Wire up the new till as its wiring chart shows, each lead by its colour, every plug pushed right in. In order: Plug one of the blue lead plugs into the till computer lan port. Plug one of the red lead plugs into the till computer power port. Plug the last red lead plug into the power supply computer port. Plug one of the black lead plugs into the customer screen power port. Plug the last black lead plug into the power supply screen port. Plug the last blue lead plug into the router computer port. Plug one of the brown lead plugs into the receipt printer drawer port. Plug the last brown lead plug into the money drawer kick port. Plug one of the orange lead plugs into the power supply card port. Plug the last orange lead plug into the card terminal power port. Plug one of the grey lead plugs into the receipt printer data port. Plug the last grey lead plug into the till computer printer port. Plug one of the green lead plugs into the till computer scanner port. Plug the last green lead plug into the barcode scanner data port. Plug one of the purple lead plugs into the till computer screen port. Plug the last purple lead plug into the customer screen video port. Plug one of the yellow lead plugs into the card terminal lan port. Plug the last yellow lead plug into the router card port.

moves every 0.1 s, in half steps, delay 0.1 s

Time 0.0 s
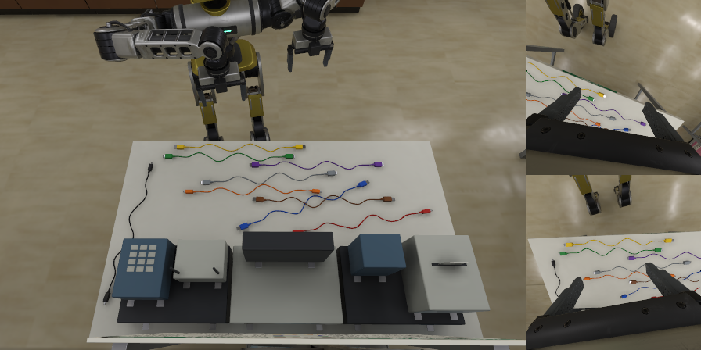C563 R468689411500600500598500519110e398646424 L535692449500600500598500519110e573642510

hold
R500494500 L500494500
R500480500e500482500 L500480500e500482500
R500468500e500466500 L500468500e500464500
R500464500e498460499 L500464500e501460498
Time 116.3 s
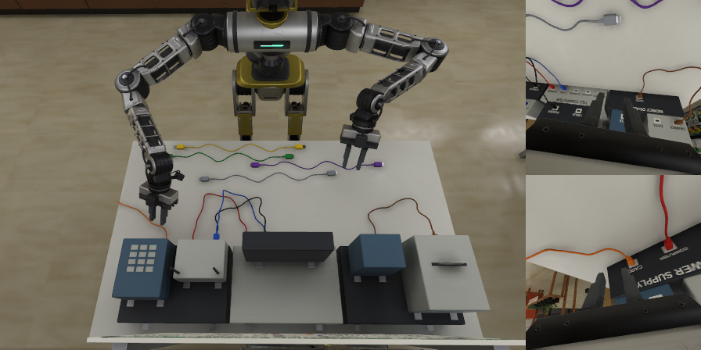C563 R410743332477581447591498458031e393689426 L569722369488581443598500479033e630679448

R412502542505564496500e493488505
R410502541504564497500e495494504
R412502542504564497500
R414504543503564495500
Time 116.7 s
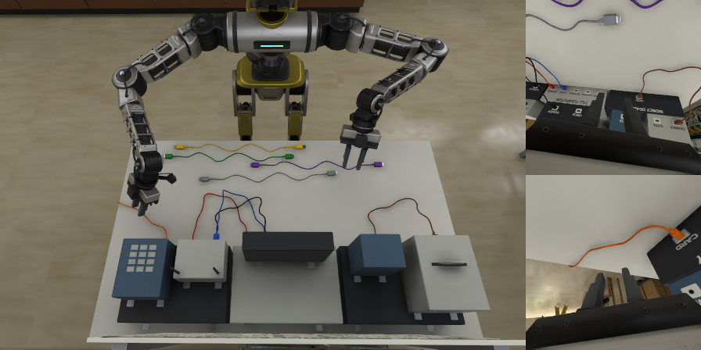C563 R391743341458584465561498420031e391687428 L569722369488581443598500479033e630679448

R417506542501564494500
R422512540502564496500
R444528529502560496500
R465544520502552496500
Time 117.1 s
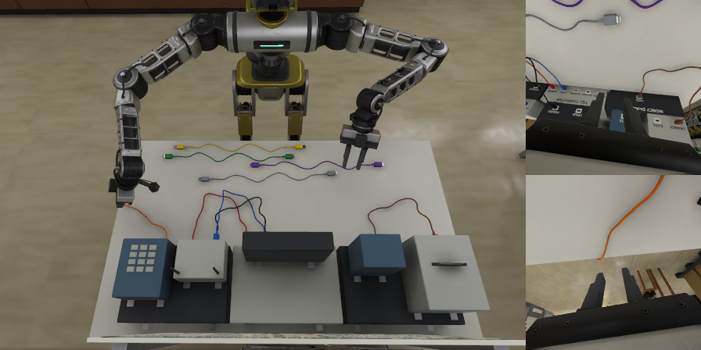C563 R375744349450586486522497403031e392688427 L569722369488581443598500479033e630679448

R481544510501540498500
R491534504499528497500
R499520502498514499500
R500506500500504500500
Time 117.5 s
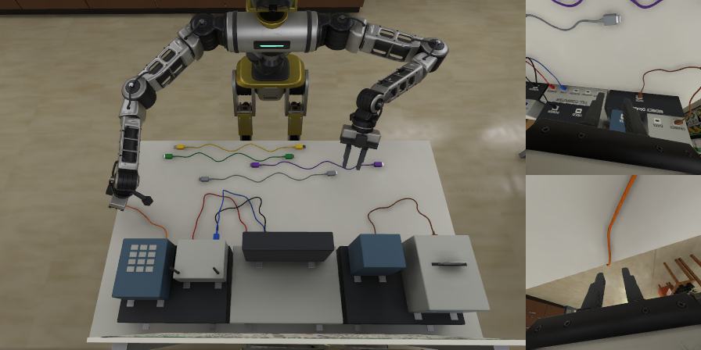C563 R370753352451587503490497401031e398692421 L569722369488581443598500479033e630679448

hold
hold
R495520502502498501500
R489538503506498501500
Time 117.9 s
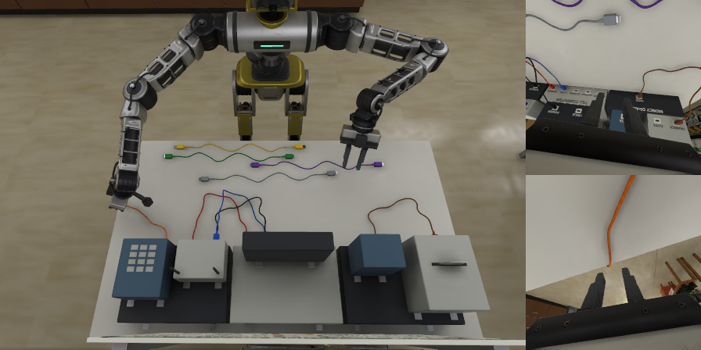C563 R370754352451587503488497401031e399693421 L569722369488581443598500479033e630679448

R492544502
R497536501
R499520502
R500506500
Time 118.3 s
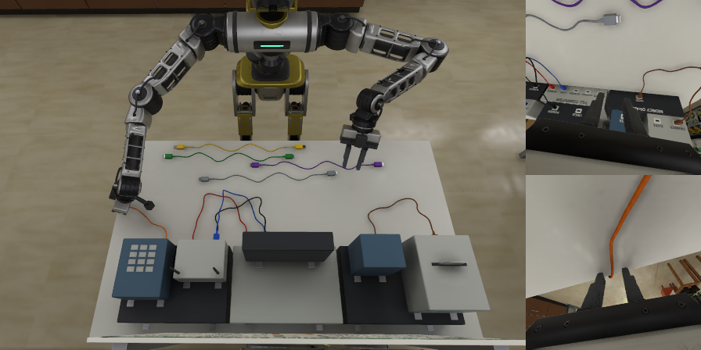C563 R368762352450587506489500401031e403696419 L569722369488581443598500479033e630679448

hold
R500500500500500500469
R500500500
hold
hold
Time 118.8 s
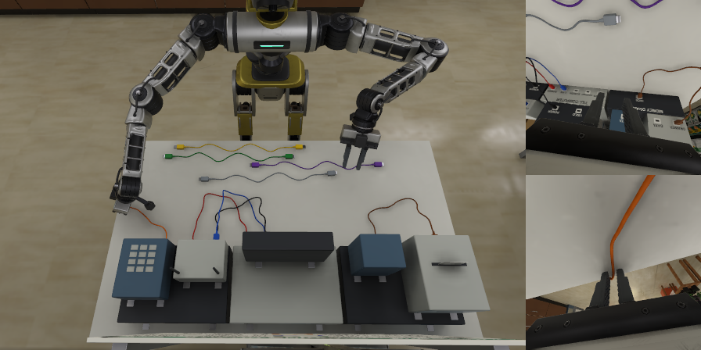C563 R368763352450587505489500401003e403697419 L569722369488581443598500479033e630679448

hold
hold
hold
hold
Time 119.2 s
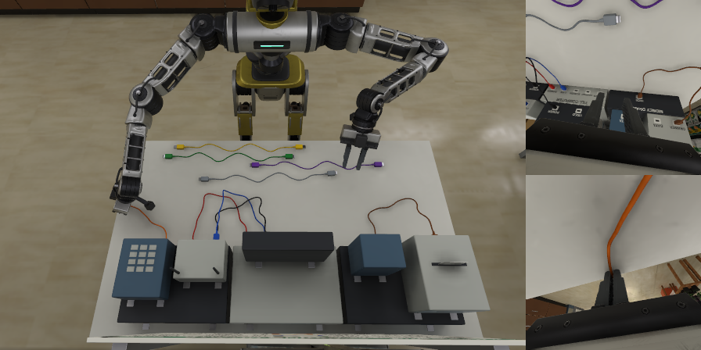C563 R368763352450587506489500401003e403697419 L569722369488581443598500479033e630679448

hold
hold
hold
hold
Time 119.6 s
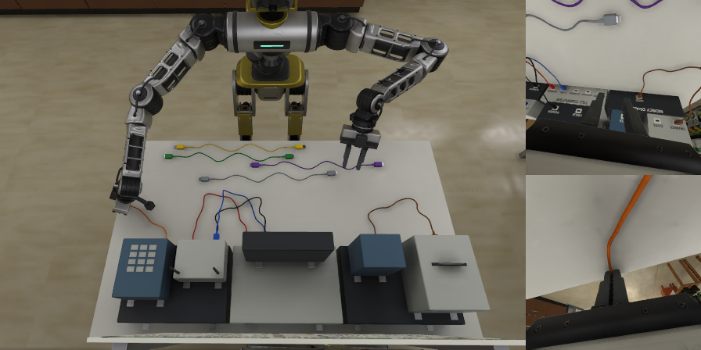C563 R368763352450587506489500401003e403697419 L569722369488581443598500479033e630679448

hold
hold
hold
hold
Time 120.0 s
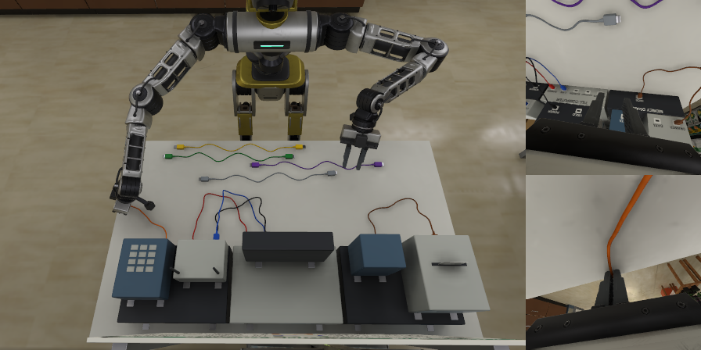C563 R368763352450587506489500401003e403697419 L569722369488581443598500479033e630679448

R509478500500502500500e492484502
R520456501e483472507
R529442502500502500500
R533438502500502500500
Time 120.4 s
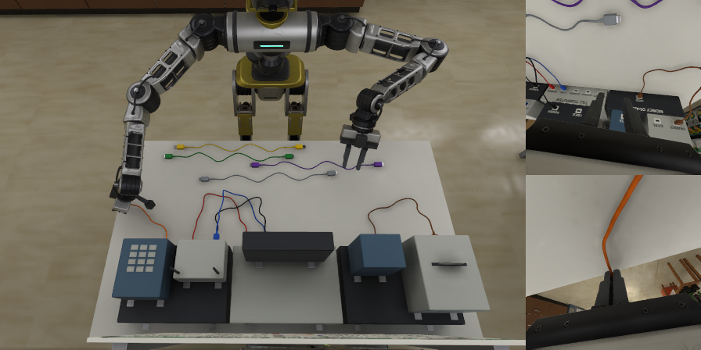C563 R370758352450587506489500401003e401694419 L569722369488581443598500479033e630679448

R540436501
R544440503
R549444501
R552446500500502500500
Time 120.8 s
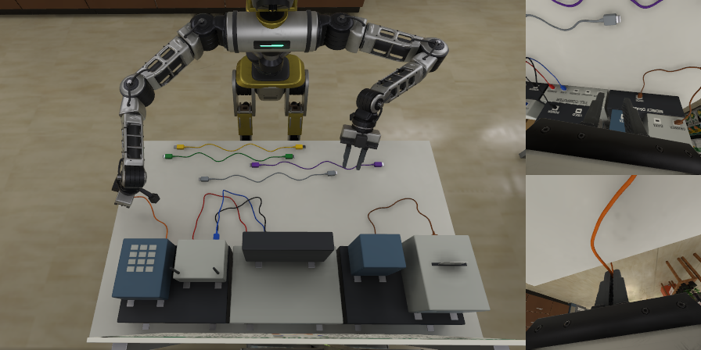C563 R378746353450587506488500401003e398689421 L569722369488581443598500479033e630679448

R555450502
R557452503
R562458503501502498500
R566464503501504498500e516480483
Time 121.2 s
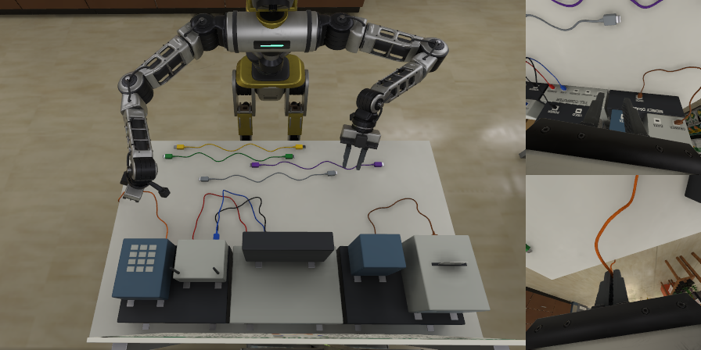C563 R391733353450586506487499401003e399685419 L569722369488581443598500479033e630679448

R569476507e519488481
R570484508502502501500e521496482
R572498509500504500500e521490482
R574508510500504500500e525488479
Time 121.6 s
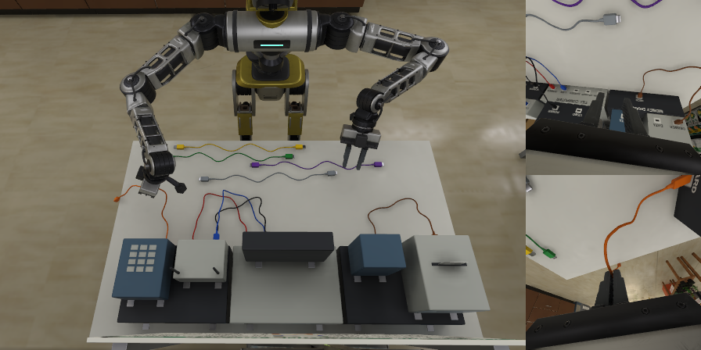C563 R404728354451587507485500401003e402683416 L569721369488581443598500479033e630678448

R571514511500504500500e523484483
R569526514500504500500e526484480
R563536513501506498500e529490479
R559542513501506498500e527496483
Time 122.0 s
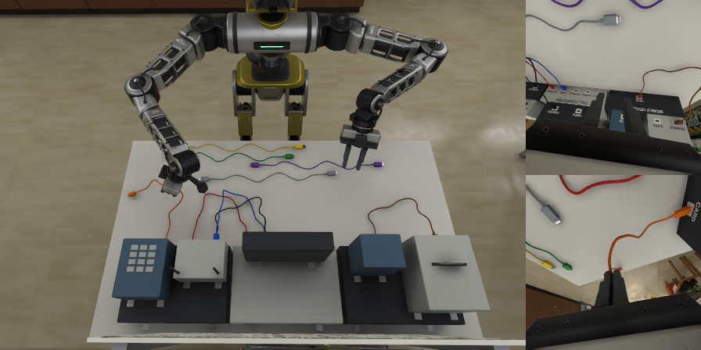C563 R421731357450586509482499402003e408680412 L569722369488581443598500479033e630679448

R552552514500506500500
R547556514500506500500
R543560514
R536562513500504500500
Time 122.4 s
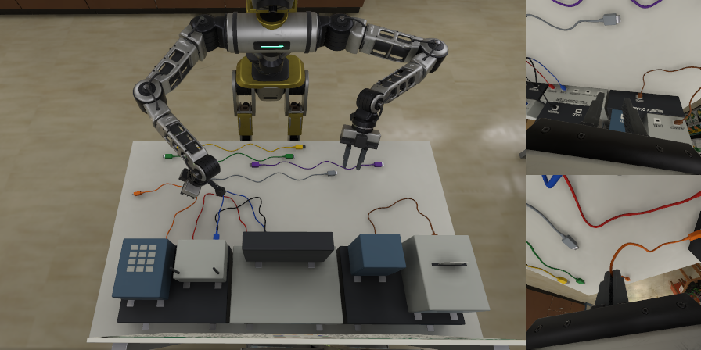C563 R432740359451586511478500402003e414682408 L569722369488581443598500479033e630679448

R530554511500504500500
R525542509499504497500
R513524505
hold
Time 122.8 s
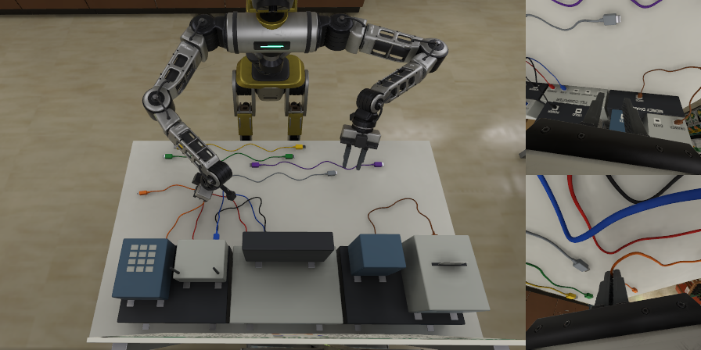C563 R440753362452587513474500403003e418689407 L569722369488581443598500479033e630679448

R500500500500500500500
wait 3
R500500500500500500525
hold
hold
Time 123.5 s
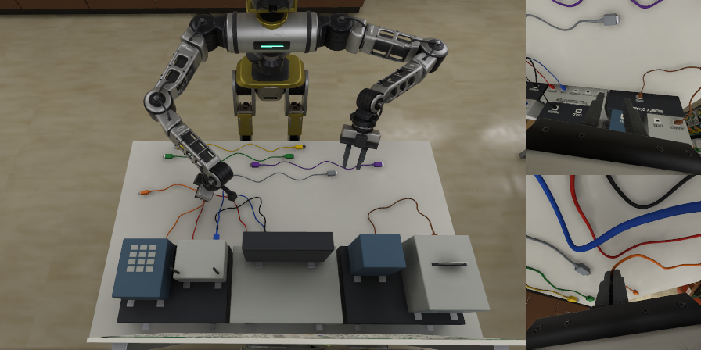C563 R440754363452587513474500403011e418690407 L569722369488581443598500479033e630679448

hold
hold
hold
R496488503
R486470504
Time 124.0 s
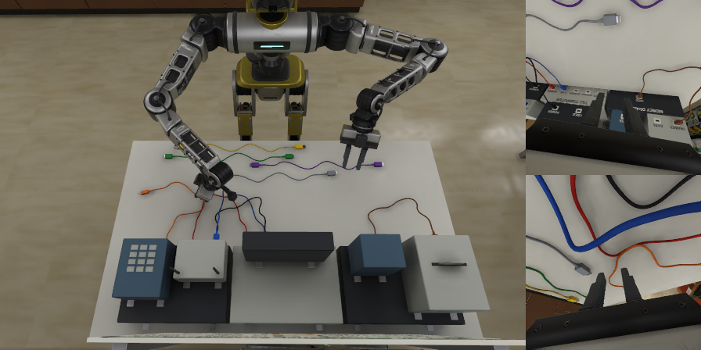C563 R440754363452587513474500403028e418690407 L569722369488581443598500479033e630679448

R463458505501496503500
R433458507501488503500e448468525
R406466507501480503500e432466539
R388480506502474505500e425476551
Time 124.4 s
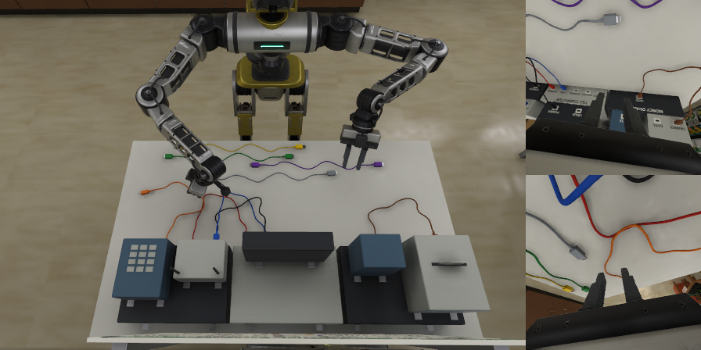C563 R432746364450586511478500402028e411685410 L569722369488581443598500479033e630679448

R381490507501470507500e426482558
R379490506501470507500
R389502504502472505500
R406524502502472505500
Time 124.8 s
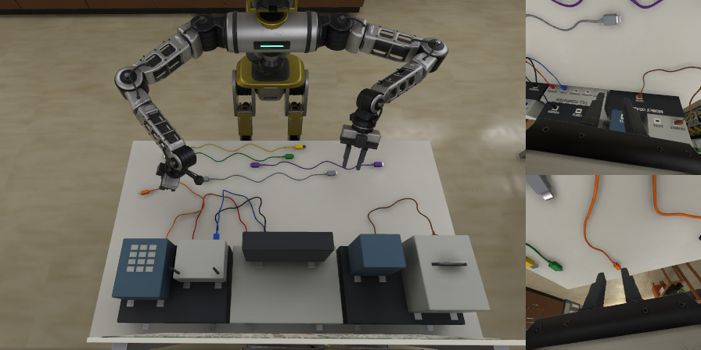C563 R407743365446584500499500400028e395680422 L569722369488581443598500479033e630679448

R435540499499476506500
R465544497500482504500
R488534498501490503500
R496516498499496502500
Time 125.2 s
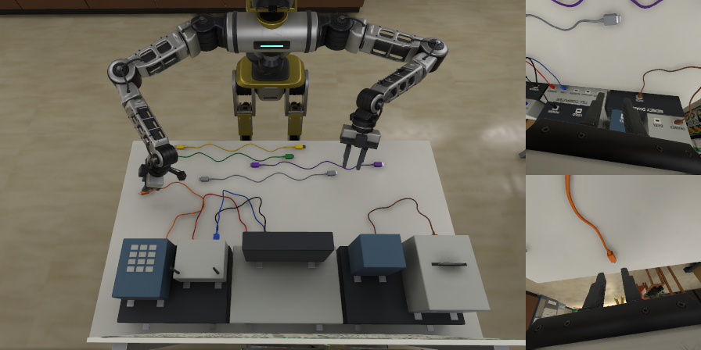C563 R392750365444582491517501401028e389682430 L569722369488581443598500479033e630679448

hold
hold
R496508498498494499500
R492518498499486497500
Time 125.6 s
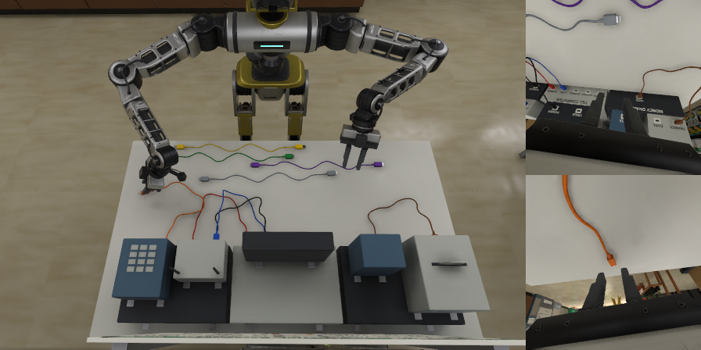C563 R391752365443582489519500402028e389683430 L569722369488581443598500479033e630679448

R488528501501482498500
R487536500500482500500e494504511
R490538497e499502502
R493532496498496499500e502504496
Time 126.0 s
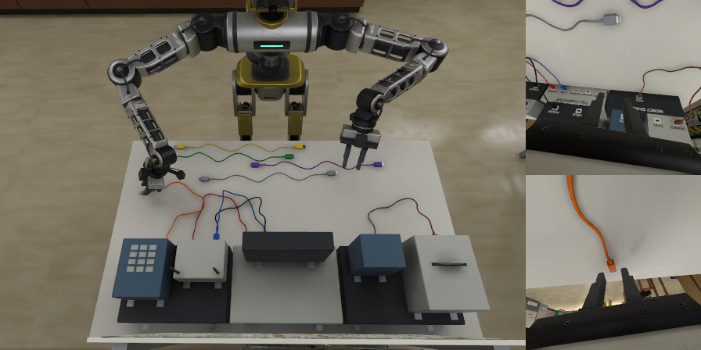C563 R389758365445582483530500405028e388684432 L569722369488581443598500479033e630678448

R499518497e501506498
R500502500500500500500e502506501
Re502504501
R500502500500500500472
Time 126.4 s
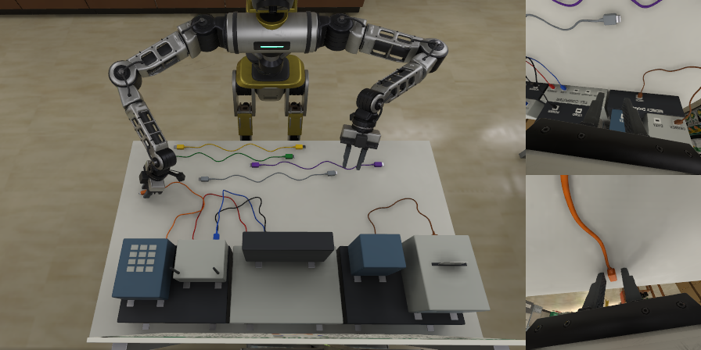C563 R388762364446582481532500405028e388686432 L569721369488581443598500479033e630679448

R500502500
hold
hold
hold
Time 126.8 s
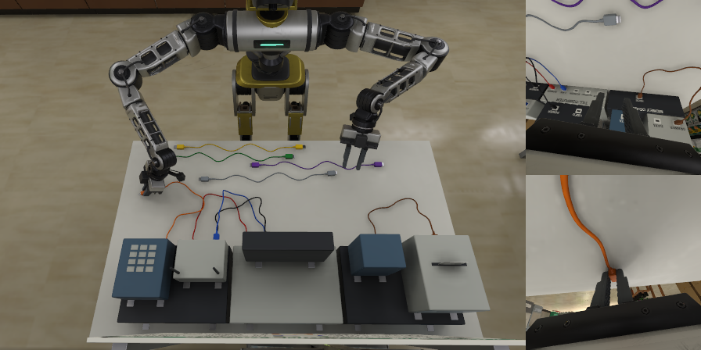C563 R388762364446582481532500405012e388686432 L569722369488581443598500479033e630678448

hold
R501480498500496500500
R504458493500488500500
R508442484500472500500
R514440473500456500500
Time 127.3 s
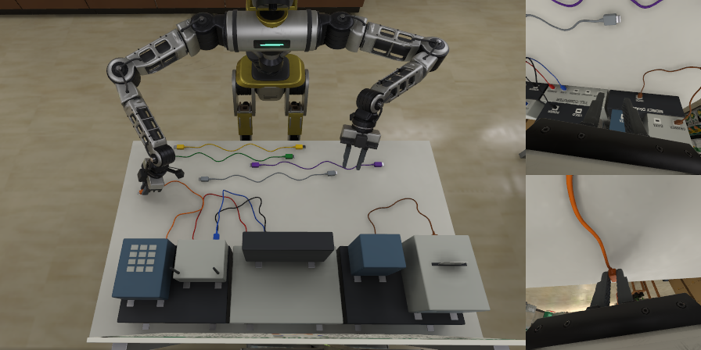C563 R389756363447582478538500408012e387684434 L569722369488581443598500479033e630678448

R523444460500444500500
R532454449500440500500
R537464438500440500500e500484496
R540468433500438500500e504482488
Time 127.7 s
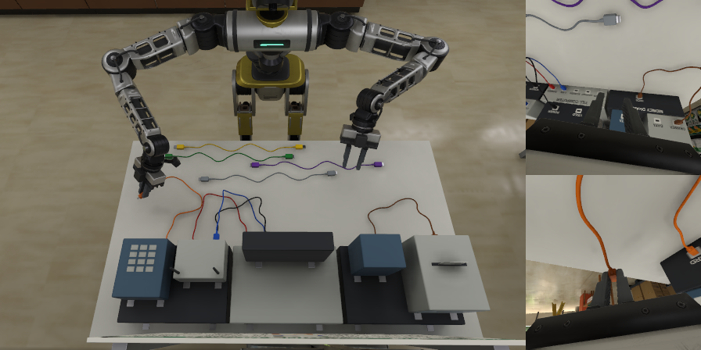C563 R395745354461582458573500431012e384680438 L569722369488581443598500479033e630678448

R543464437500438500500
R540456442500438500500
R537450443499438502500
R535450439497442501500
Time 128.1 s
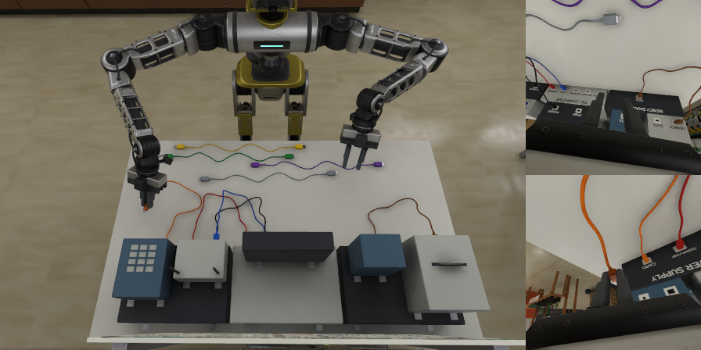C563 R403737340484582446596500471012e385677436 L569721369488581443598500479033e630679448

R522468428500456500500
R509490419500472500500
R501506430500486500500
R496510452
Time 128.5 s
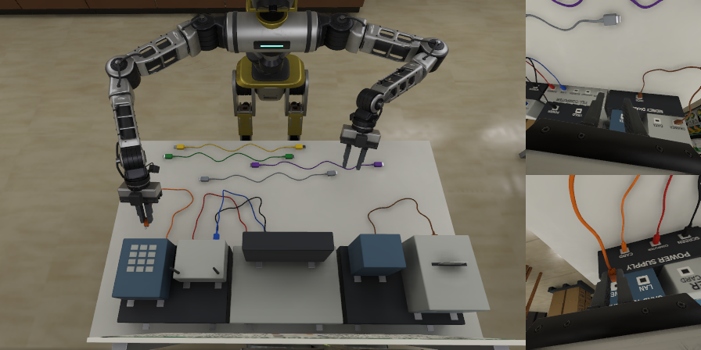C563 R408731324500582443600499499012e391676427 L569722369488581443598500479033e630679448

R497508476
R499504493499500502500
hold
hold
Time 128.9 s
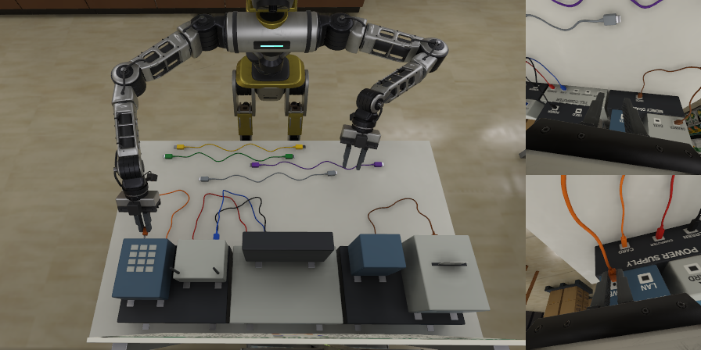C563 R407732320500582443600500500012e395678422 L569722369488581443598500479033e630679448

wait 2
R498500499
R496498495
R496498491
R497498489
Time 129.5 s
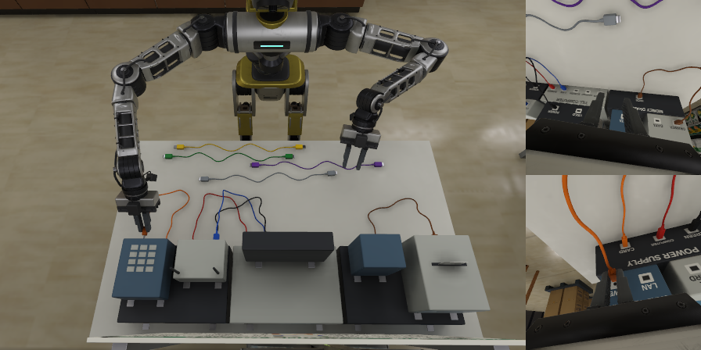C563 R407732320500582443600500500012e396678422 L569722369488581443598500479033e630679448

R497498489
R498500490
R498500490497500501500
R498500490
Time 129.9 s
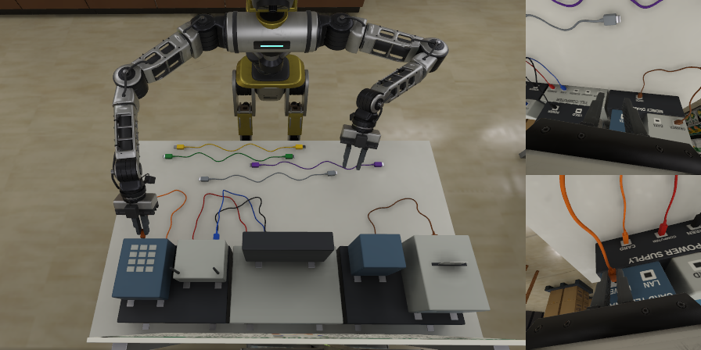C563 R406732318500582443600500500012e398678420 L569722369488581443598500479033e630679448

R498500490
R501500489
R500498487
R501500485
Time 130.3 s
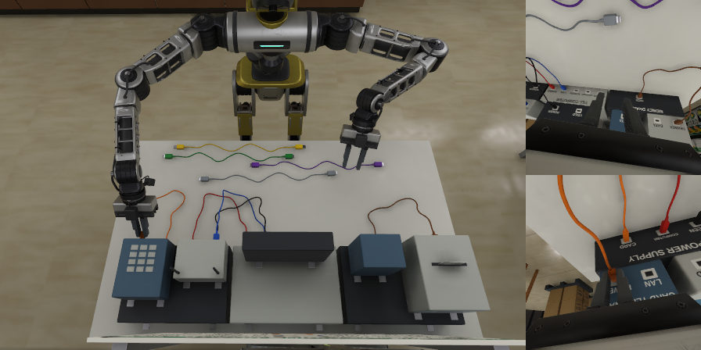C563 R406732316500582442600500500012e399679419 L569722370488581443598500479033e630679448

R500500482
R501500480496500500500
R501500480e510496490
hold
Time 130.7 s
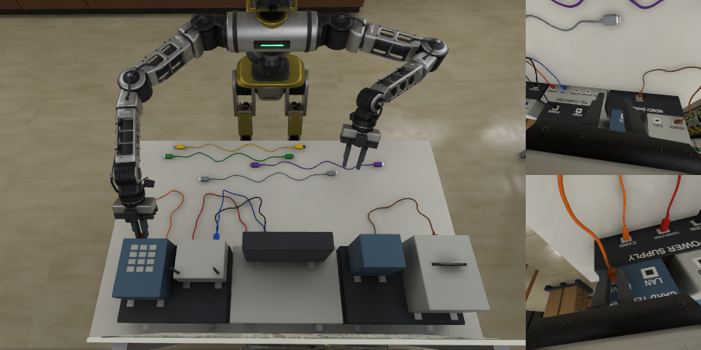C563 R406732314500582443600500500012e401679417 L569721370488581442598500479033e630679448

hold
hold
R499500493 L496508500500488500500
R501500498496500500516 L491516504500474500500
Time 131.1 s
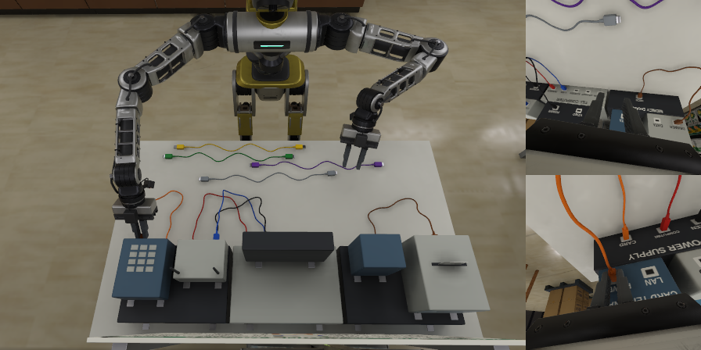C563 R406732314500582443600500500012e401679416 L569721370488581442598500479033e630679448

R500500500 L486524509502458501500
R500498500 L484528514502446501500
R499484515 L480532517501440498500
R499468531 L479532518501438498500
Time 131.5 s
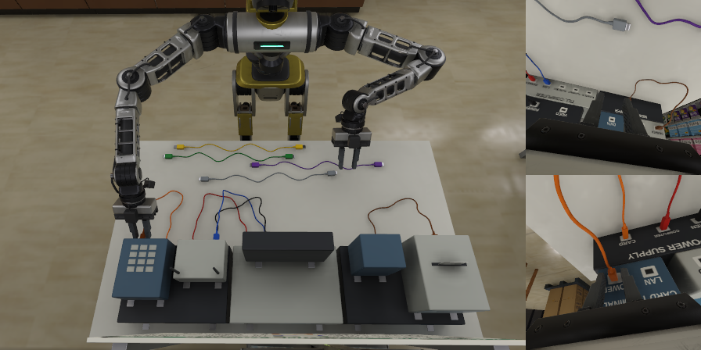C563 R406732314500581441600500500028e400678417 L567726371504581442600500508033e627681440

R498460560500496500500 L478534520500436500500e444518423
R502460585500490500500 L480534521500434500500
R506472605500486500500 L479532523500434500500
R510486614501484498500 L476534524502434501500e430516440
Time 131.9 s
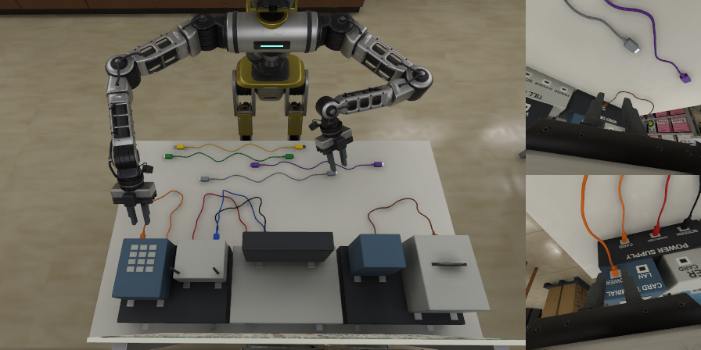C563 R406724326501581441600501503028e390674429 L562733376531581451585500553033e614686423

R512494618501484498500 L477534522501434503500e432492446
R514498618500484500500 L482534522500436500500e438480454
R516500619502482501500 L489538521500436500500e449480464
R516498619503482499500 L496540516500436500500e458482473
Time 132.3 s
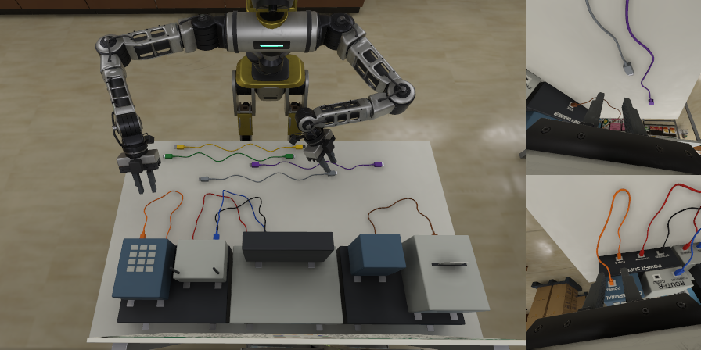C563 R408722351508580441599501514028e378675451 L557741381550582472550499587033e600686411

R515500621503484499500 L504540514499438502500e465488481
R516500619501484498500 L508538511499444502500e475486487
R515500612500484500500 L507530508499458502500e484490492
R513500600502486501500 L504520505499472502500e493498496
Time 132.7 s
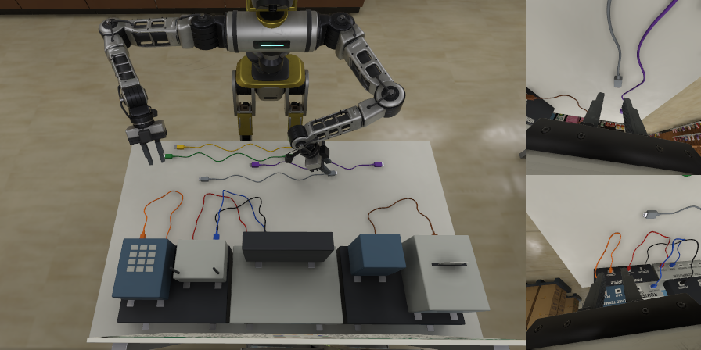C563 R412722377515581443597500526028e375678475 L558750384558582497506500600033e592683407

R510500575503488499500 L502510501500486500500
R507500551501492498500
R504502527
hold
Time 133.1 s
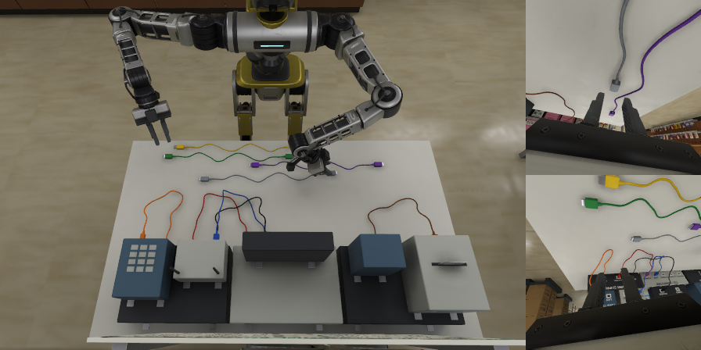C563 R414721394520581444594500534028e377681492 L558752384558582504493500600033e590683406

R500502500502498501500
hold
hold
hold
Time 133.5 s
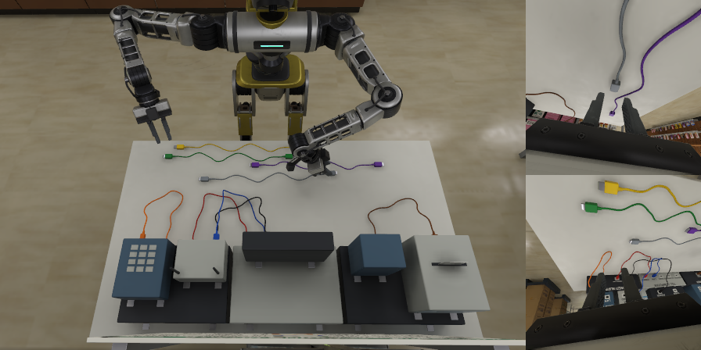C563 R414722395520581445594500535028e377681493 L558752384558582504493500600033e590683406

hold
R499500502
R497498501
hold
R500500500
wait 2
L508512502
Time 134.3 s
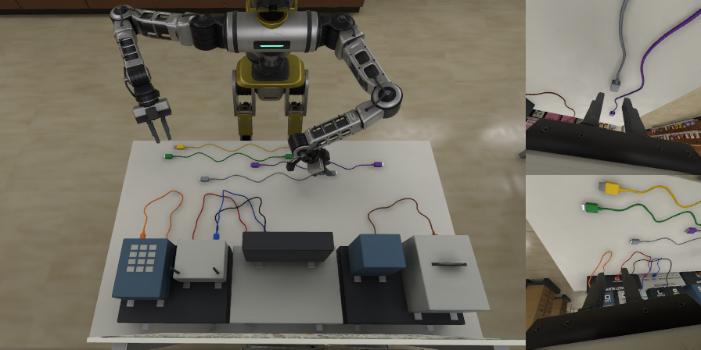C563 R414722395520581445594500535028e377681493 L558752384558582504493500600033e590683406

L514526503499498502500
L516536504
L517538502
L512534502
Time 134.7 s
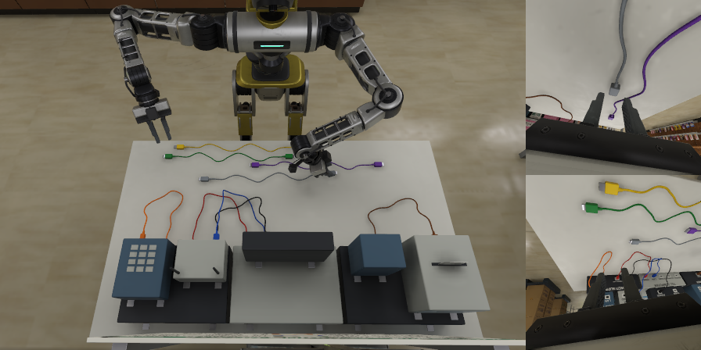C563 R414722395520581445594500535028e377681493 L561757385557582504492500600033e592685407

L506524501
L502512501
L500504500
hold
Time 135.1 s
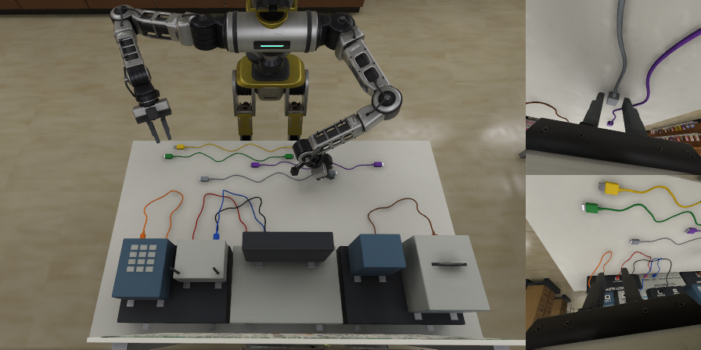C563 R414722395520581445594500535028e377681493 L563762385557582504492500600033e592688407

L500500500502500501467
hold
hold
hold
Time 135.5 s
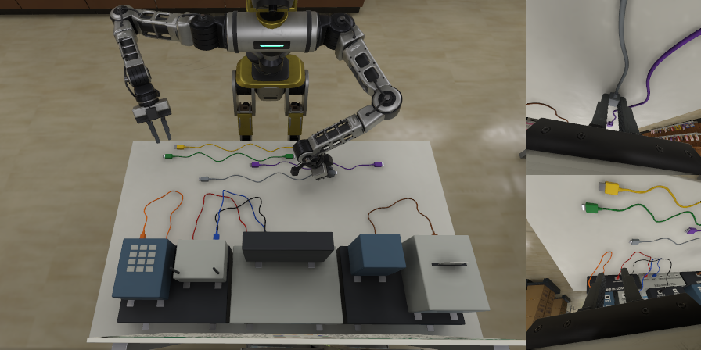C563 R414722395520581445594500535028e377681493 L563762385557582505492499600017e592688408

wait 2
L503476495498506499500
L509450487498514499500
L524428472500532500500e528448511
Re500506500 L538416454501552498500e544432519
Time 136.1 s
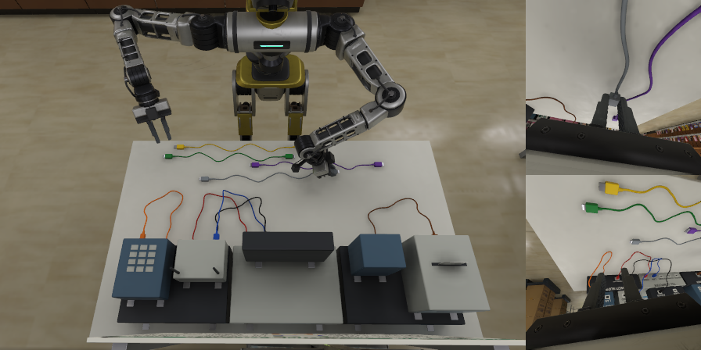C563 R414722395520581445594500535028e377681493 L564755383557582500500500600017e594685408

L544414435500562500500e551436532
Re500508500 L546418422500566500500e555446541
L549424417501566498500e554454544
L553434417499568497500e556462552
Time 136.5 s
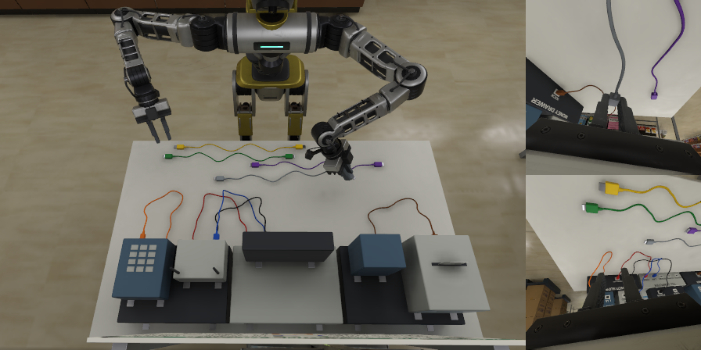C563 R414721395520581445594500535028e377683493 L573737368551582474546500589017e605672414

L565454421498568499500e562482562
L577468428500568500500e565496570
L588484431500568500500e561510573
L591496435498568499500e548516564
